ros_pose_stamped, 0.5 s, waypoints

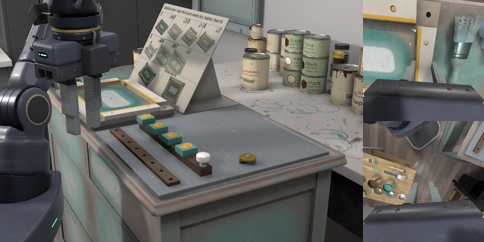R 352 -184 237, 0 0 -100, 50 86 0, 26. L 69 714 36, 0 0 -100, -59 81 0, 37. Base. Camera 587 -814 480, -14 93 -35, 99 14 -1
right_pose: {position: {x: 0.3525, y: -0.1839, z: 0.2372}, orientation: {x: -0.260, y: -0.965, z: 0.002, w: 0.002}}
right_gripper: {position: 0.0262}
left_pose: {position: {x: 0.0690, y: 0.7144, z: 0.0364}, orientation: {x: -0.309, y: 0.951, z: 0.001, w: 0.001}}
left_gripper: {position: 0.0375}
base: {forward: 0.0000, left: 0.0000, turn_left: 0.000}

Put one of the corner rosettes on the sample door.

right_pose: {position: {x: 0.3527, y: -0.1828, z: 0.2375}, orientation: {x: -0.260, y: -0.965, z: 0.002, w: 0.003}}
left_pose: {position: {x: 0.0713, y: 0.7118, z: 0.0549}, orientation: {x: -0.309, y: 0.951, z: 0.002, w: 0.001}}
left_gripper: {position: 0.0457}
base: {forward: 0.0000, left: -0.0001, turn_left: 0.000}
